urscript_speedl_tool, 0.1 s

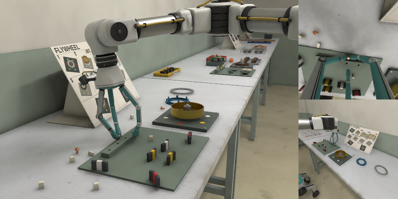R -89 335 844, 14 99 -3, 69 -7 72, 34, tips 0 -11 200, 10 7 200, -40 23 200. Base. Camera 356, 0 26 96, 100 0 0

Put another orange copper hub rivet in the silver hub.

speedl(in_tool([0.000, 0.000, 0.000, 0.00, 0.00, 0.00]), a=5)
rq_move(211)
set_thumb([0.000, 0.000, 0.000])
set_index([0.000, 0.000, 0.000])
set_middle([0.000, 0.000, 0.000])
set_base([0.000, 0.000, 0.00])
